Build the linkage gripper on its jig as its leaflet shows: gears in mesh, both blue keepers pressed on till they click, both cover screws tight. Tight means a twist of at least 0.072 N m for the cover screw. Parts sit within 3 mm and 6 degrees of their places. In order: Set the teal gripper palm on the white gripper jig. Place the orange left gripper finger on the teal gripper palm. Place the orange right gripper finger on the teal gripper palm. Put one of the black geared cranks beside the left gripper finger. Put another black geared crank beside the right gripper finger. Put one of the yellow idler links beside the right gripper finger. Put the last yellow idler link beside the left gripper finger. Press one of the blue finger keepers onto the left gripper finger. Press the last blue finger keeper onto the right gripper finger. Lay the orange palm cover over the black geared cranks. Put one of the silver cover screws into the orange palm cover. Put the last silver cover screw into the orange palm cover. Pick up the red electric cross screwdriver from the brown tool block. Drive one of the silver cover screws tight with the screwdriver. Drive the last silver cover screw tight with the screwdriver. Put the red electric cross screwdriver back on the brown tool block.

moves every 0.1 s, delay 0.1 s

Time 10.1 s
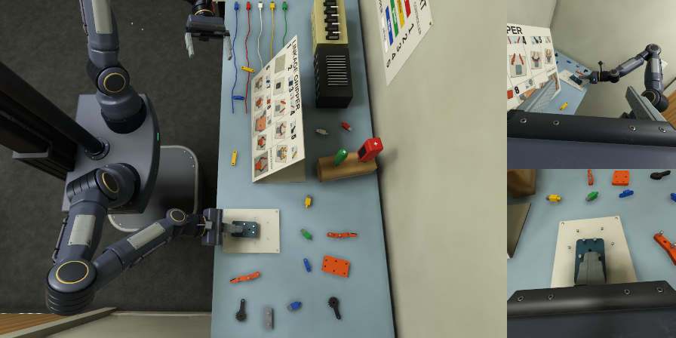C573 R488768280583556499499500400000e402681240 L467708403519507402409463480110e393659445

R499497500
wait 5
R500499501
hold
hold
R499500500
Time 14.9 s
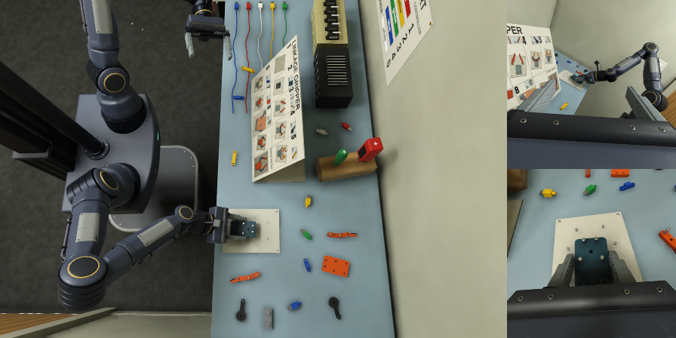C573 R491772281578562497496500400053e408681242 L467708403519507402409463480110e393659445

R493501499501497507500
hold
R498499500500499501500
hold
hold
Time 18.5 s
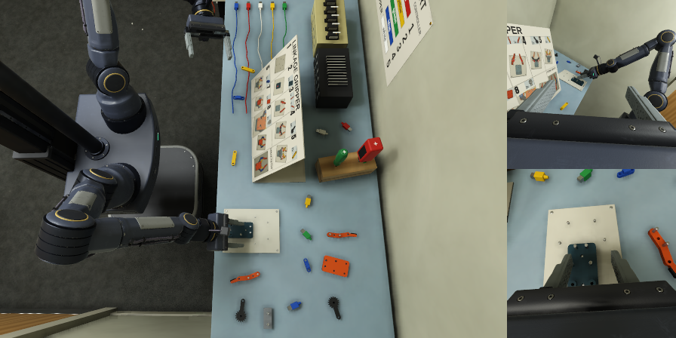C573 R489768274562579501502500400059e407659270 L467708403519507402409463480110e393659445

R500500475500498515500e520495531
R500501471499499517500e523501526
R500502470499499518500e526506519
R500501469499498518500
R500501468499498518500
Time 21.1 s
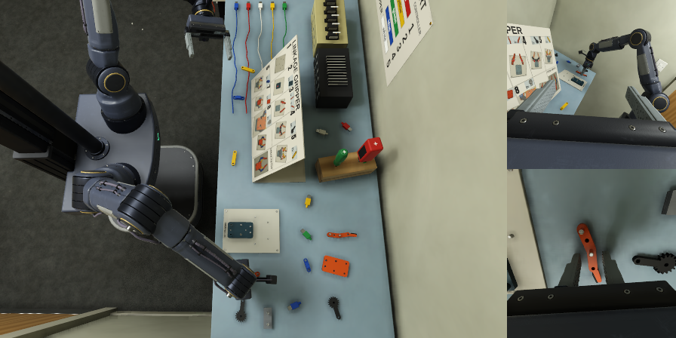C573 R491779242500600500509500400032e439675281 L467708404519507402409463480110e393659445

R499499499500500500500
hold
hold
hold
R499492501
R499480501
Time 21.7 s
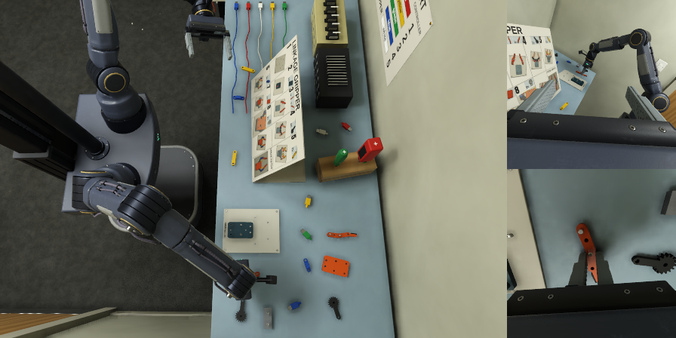C573 R491779242500600500510500400013e439676281 L467708404519507402409463480110e393659445

R500467503500496500500
R502460506500490500500
R502465510499484500500
R503477512500481500500
R504491513500481500500
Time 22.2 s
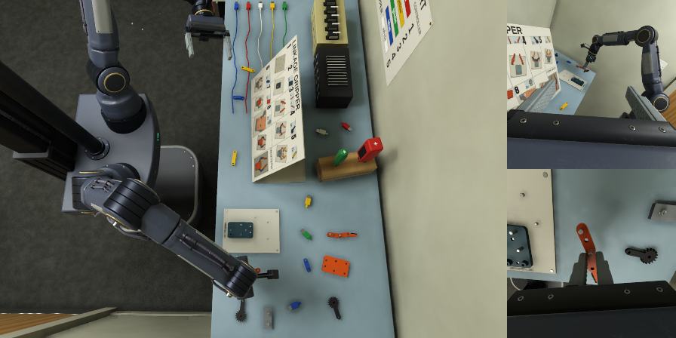C573 R491764244501600500522500403013e433669283 L467708403519507402409463480110e393659445

R504497512500481500500
R504499513500480500500
R503499513500480500500
R503499513500480500500
R504499513500481500500
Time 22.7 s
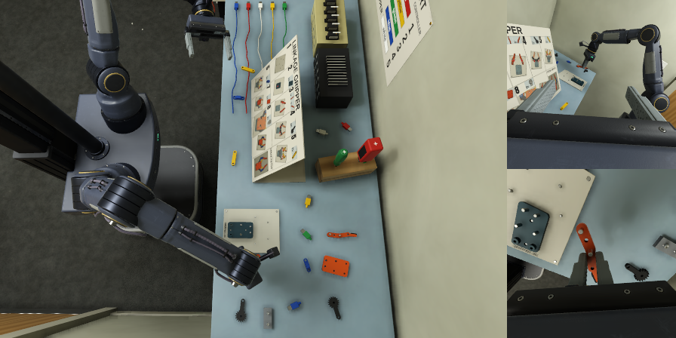C573 R494761251500600500555500417013e431667283 L467708404519507402409463480110e393659445

R504500513500481500500
R504500513500480500500
R503499512500480500500
R503499513500480500500
R503499513500480500500
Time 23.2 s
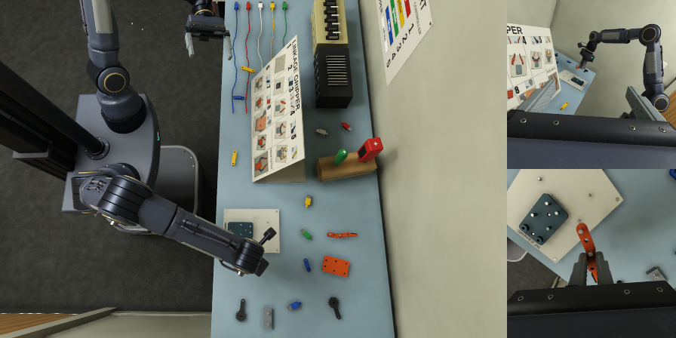C573 R496761257500600500581500441013e431667284 L467708404519507402409463480110e393659445

R504499513500480500500
R504499513500480500500
R504500513500481500500
R503500512500481500500
R503499512500480500500
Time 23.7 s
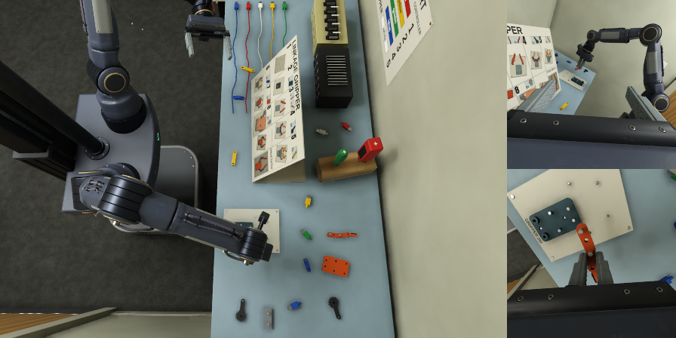C573 R498761264500600500596500473013e431667284 L467708404519507402409463480110e393659445

R503499512500480500500
R504500513501480500500
R504501513500481500500
R504501513500481500500
R504502513500480499500
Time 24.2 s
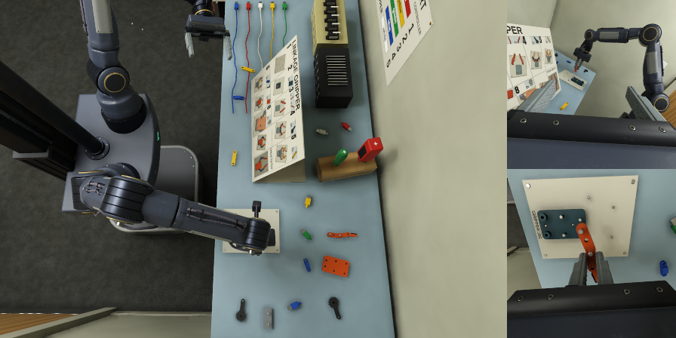C573 R501762271500600500600500508013e432668284 L467708404519507402409463480110e393659445

R504503512500480500500
R503503512500480500500
R503503513500481500500
R503504513500480500500
R504505513500480500500
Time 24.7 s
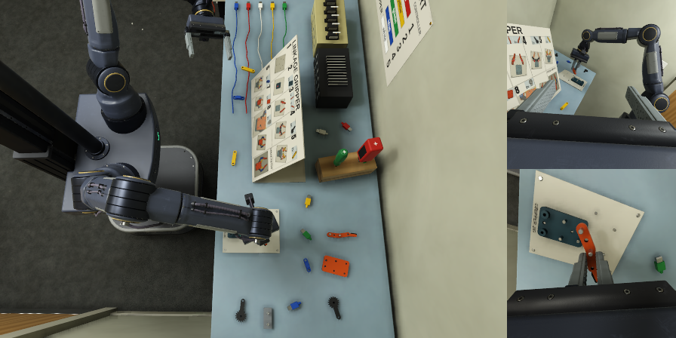C573 R503763277500600500590500543013e433669285 L467708404519507402409463480110e393659445

R504505512500481500500
R504505512500481500500
R503505513500480500500
R503504512500480500500
R503505513500481500500
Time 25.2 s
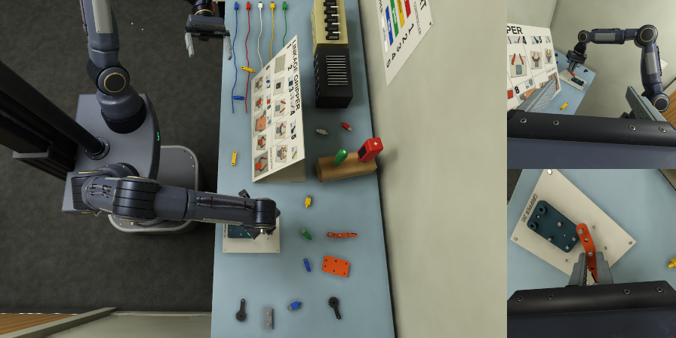C573 R505767285499600500567501574013e436671285 L467708404519507402409463480110e393659445

R504507512500481500500
R503511510500485499500
R501517505500491499500
R500516502
R499509501
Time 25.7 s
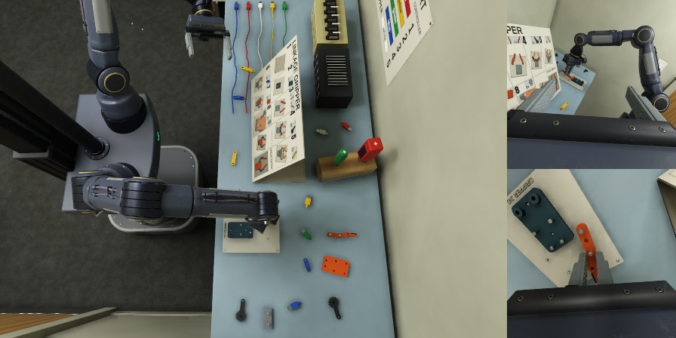C573 R507772289500600500546500589013e439674286 L467708404519507402409463480110e393659445

R499501500500500500500
hold
hold
R499501499
R499502498500499501500
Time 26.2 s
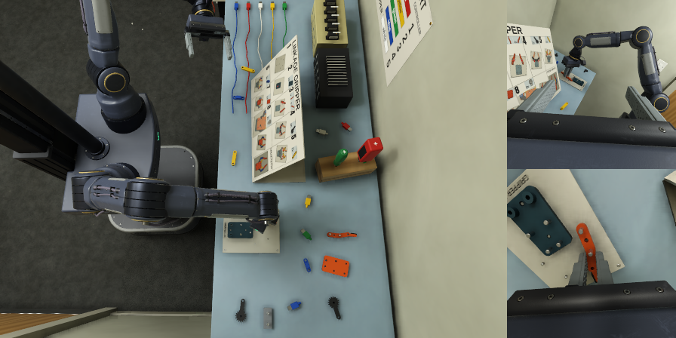C573 R507774290500600500546500589013e440675286 L467708404519507402409463480110e393659445

R499503498
R500503499
R499503499
R499503499
R499503500
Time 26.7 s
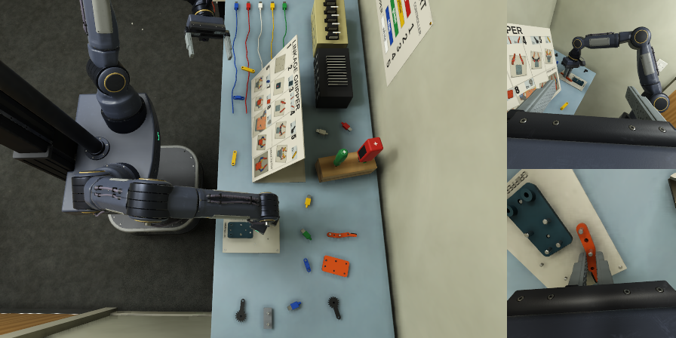C573 R507776289499600500545501589013e441676286 L467708404519507402409463480110e393659445

R499503500
hold
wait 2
R499499500500500500525
hold
hold
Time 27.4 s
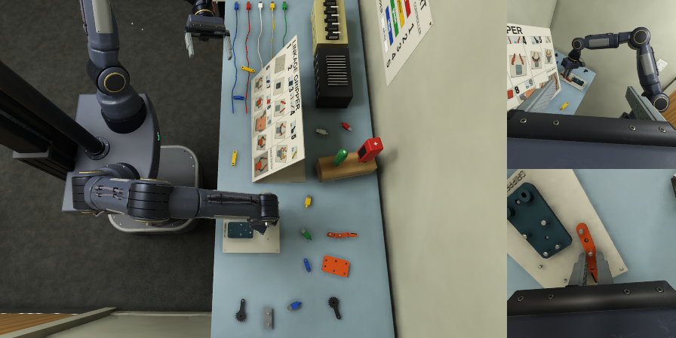C573 R507777289499600500545501589013e441676286 L467708404519507402409463480110e393659445

hold
hold
hold
R500493499
R500480499501502500500
R500475499501506501500
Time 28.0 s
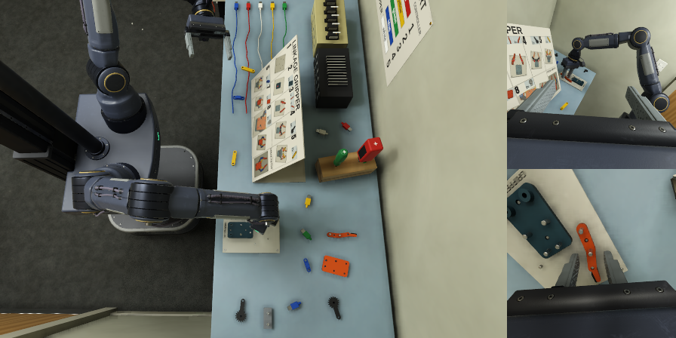C573 R507776289499600500545501589038e441676286 L467708404519507402409463480110e393659445

R500483499503512504500
R501494499504517506500
R502498498504519506500
R502499498505518505500
R501498498505519505500
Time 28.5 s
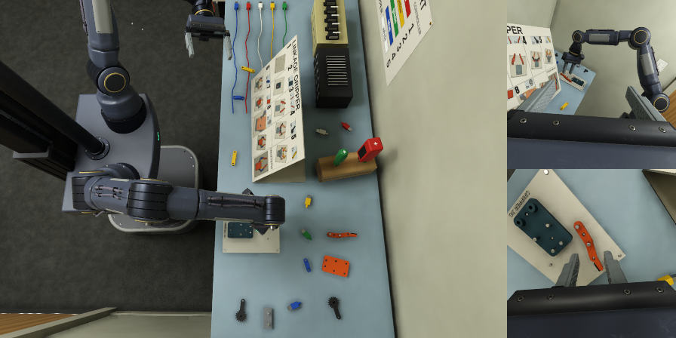C573 R508769289492600505563501577038e441677286 L467708404519507402409463480110e393659445

R501499498506519505500
R502499498506519504500
R504499498506518504500
R505499498506518504500
R506499498507518503500
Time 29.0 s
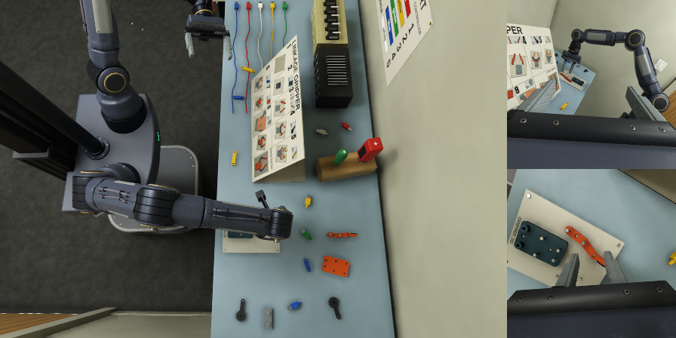C573 R510769288488597519586500551038e444681283 L467708404519507402409463480110e393659445

R508498497507519502500
R510498497507519502500
R511499497507519502500
R513499497507518501500
R514499497507518500500
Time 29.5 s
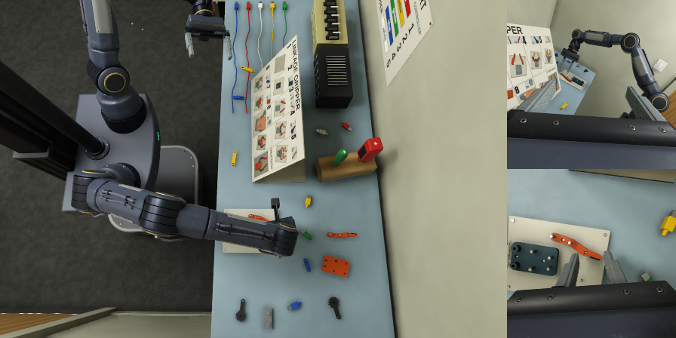C573 R515769286492594534598501520038e446686279 L467708404519507402409463480110e393659445

R516499497508519500500
R517498496508519499500
R517498496507519499500
R516499497507519499500
R517499497507519498500
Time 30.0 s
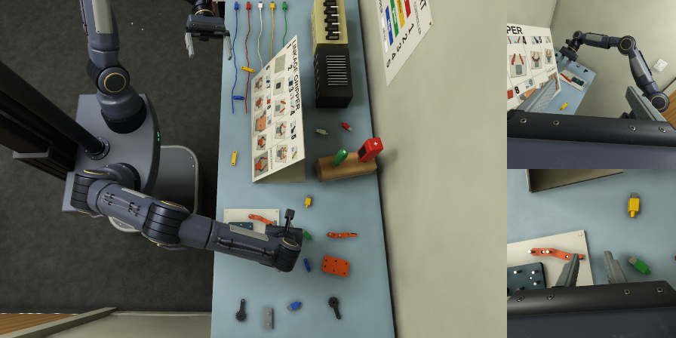C573 R523768285506588546599500487038e447690275 L467708404519507402409463480110e393659445

R517498497507519497500
R517498497507518497500
R518498496507519497500
R519499496506519496500
R522498496506519495500
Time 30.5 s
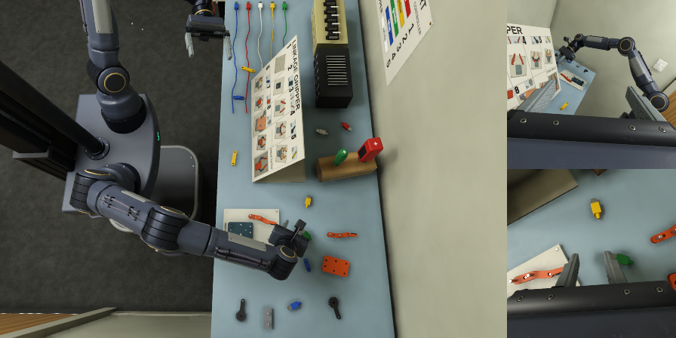C573 R533768283526582552589501455038e447691272 L467708404519507402409463480110e393659445

R524498496506519495500
R525499495506519495500
R527499496505519495500
R529498496505519494500
R530497496504519494500
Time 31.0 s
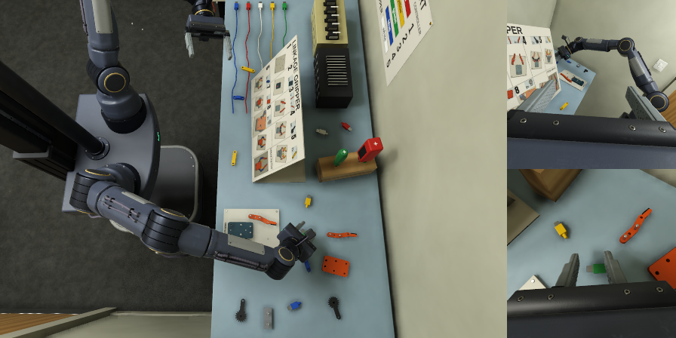C573 R545768281549573547568501427038e447693271 L467708403519507402409463480110e393659445

R531498495504519493500
R531498495503518493500
R531498494503519493500
R531498495503519493500
R531498496502518493500
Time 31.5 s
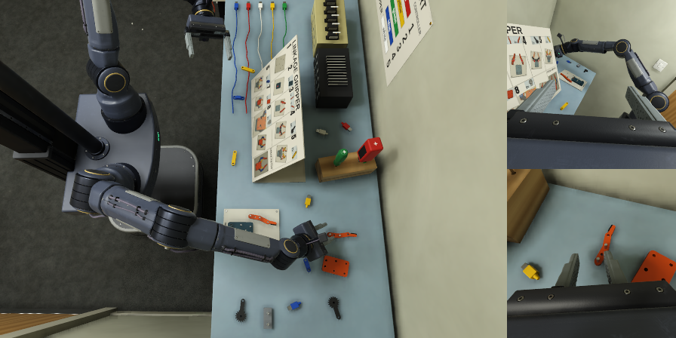C573 R562767278570564531541500409038e451697274 L467708404519507402409463480110e393659445

R527499496501516494500
R520498497501512495500
R512498498500508496500
hold
hold
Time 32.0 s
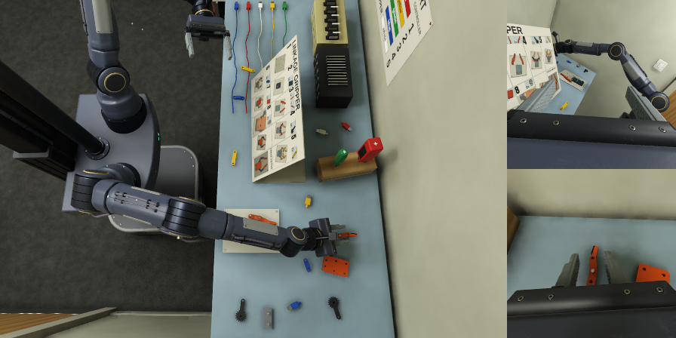C573 R574767277581556514517500401038e455703281 L467708404519507402409463480110e393659445

hold
R504506501500500500494
R508512502
R510517503
R508517501500501500500
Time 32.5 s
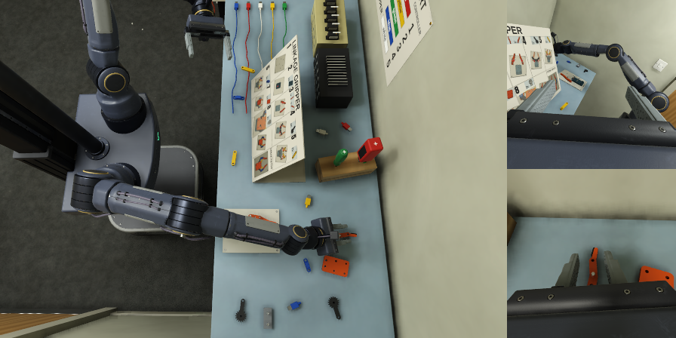C573 R577770277582556513516500401034e457706282 L467708404519507402409463480110e393659445

R504515500
R501511500
R499505500
hold
hold
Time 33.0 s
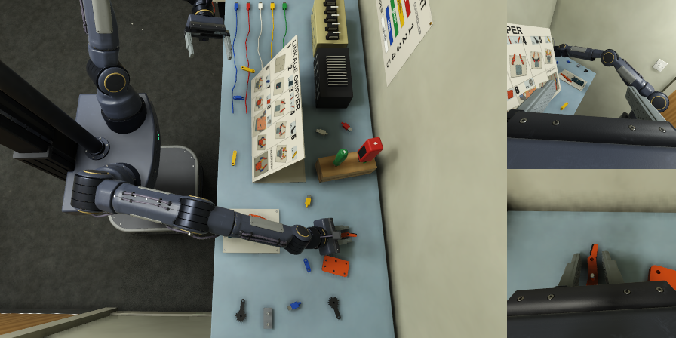C573 R579777278582556513515500401032e459714284 L467708404519507402409463480110e393659445

hold
hold
R499499500500500500468
hold
hold
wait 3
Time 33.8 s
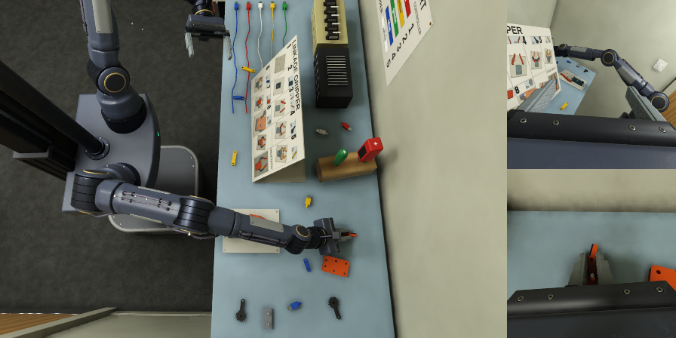C573 R579777278582556513515500401013e459714284 L467708404519507402409463480110e393659445

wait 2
R498492500
R497480500
R488469498500498499500
R471467497500496500500
R456470496501495500500
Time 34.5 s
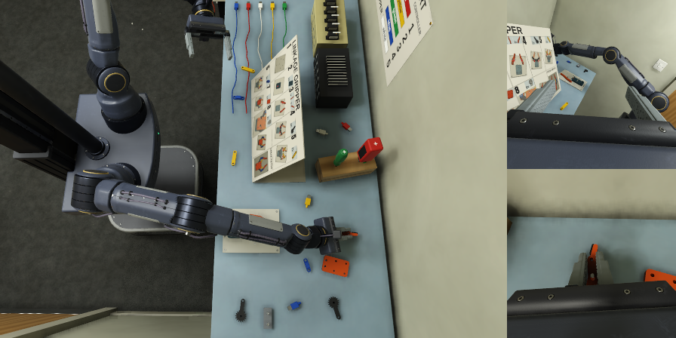C573 R578770278582556513516500401013e458708283 L467708404519507402409463480110e393659445

R448476497501494500500
R443485497500492501500
R442492497500492501500
R442497497500492500500
R442500496500492500500e456490459
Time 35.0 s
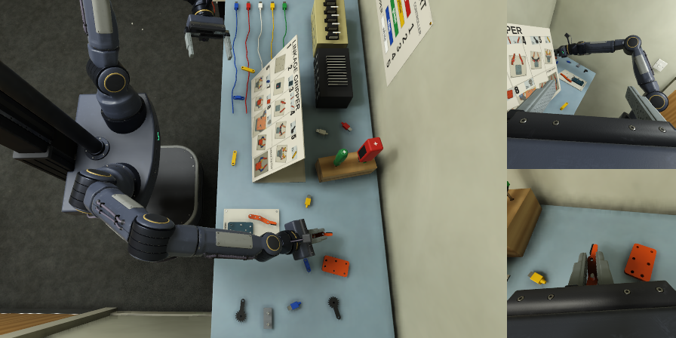C573 R549759276580556523528500404013e433683260 L467708404519507402409463480110e393659445

R441503496500492500500
R441507497500492500500
R442513497500492500500
R446519496500492501500
R460523497501494501500
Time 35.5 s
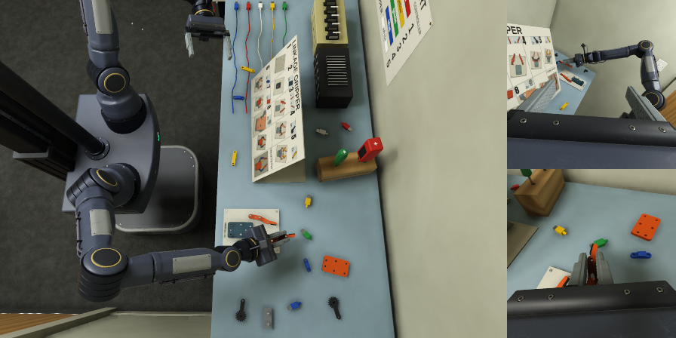C573 R522762274576556532539499408013e415682245 L467708404519507402409463480110e393659445

R477524498
R490519499
R497509500
hold
hold
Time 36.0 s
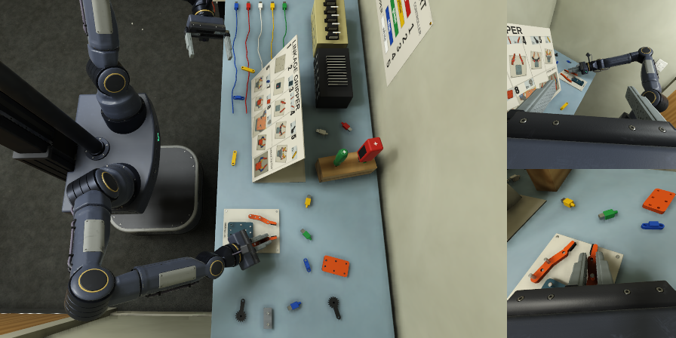C573 R511771273574556537544500410013e408689236 L467708403519507402409463480110e393659445

hold
R499501500
R499503501
R500504501
R500503501
R499503500
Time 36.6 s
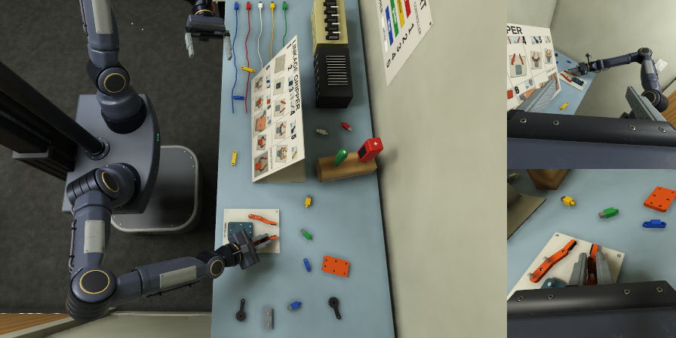C573 R511773274574556537544500410013e408691235 L467708403519507402409463480110e393659445

R499503500
R499503500
R499503500
hold
hold
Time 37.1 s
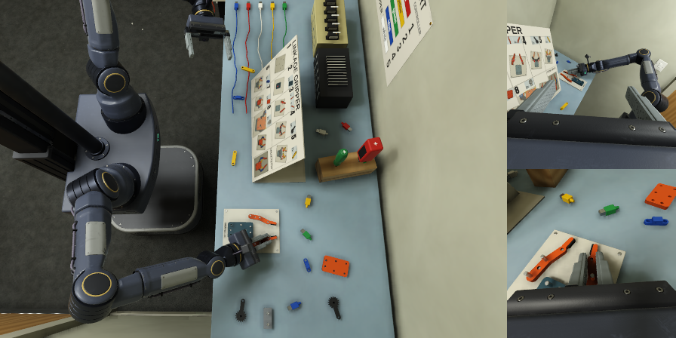C573 R511775274574556537544500410013e408693234 L467708403519507402409463480110e393659445

hold
R499499500500500500525
hold
hold
hold
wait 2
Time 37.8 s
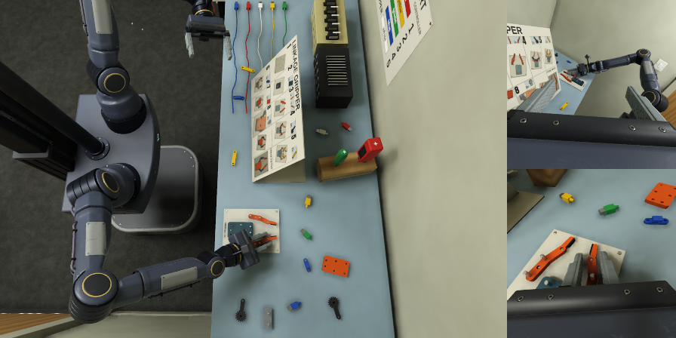C573 R511775274574556537544500410033e408693234 L467708403519507402409463480110e393659445

hold
hold
R499492500
R499480499499499500500
R497477494498496503500e505462527
R493485484495491508500e512461534
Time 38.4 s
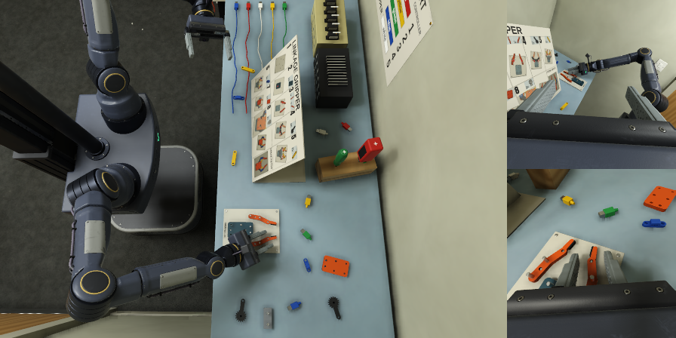C573 R511771273574556537545500411038e408689237 L467708403519507402409463480110e393659445

R490493476493487511500e515470532
R488498473492486512500
R488500472492486512500
R488501473491486512500
R488501473490486511500
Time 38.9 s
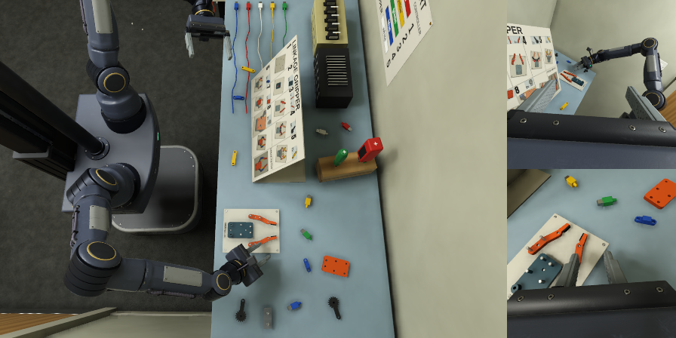C573 R506768262554572543562499422038e415676250 L467708403519507402409463480110e393659445

R488500474490486510500
R488500473489486510500
R489501473489485509500
R489501474489486508500
R489501474488486508500
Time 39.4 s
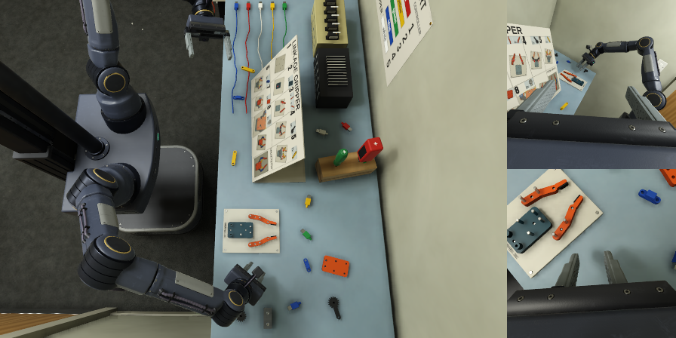C573 R501768247529588539580500441038e421678253 L467708403519507402409463480110e393659445

R489500474487486507500
R489500474487486506500
R488500473487486506500
R488500474487486505500
R489501474486485505500
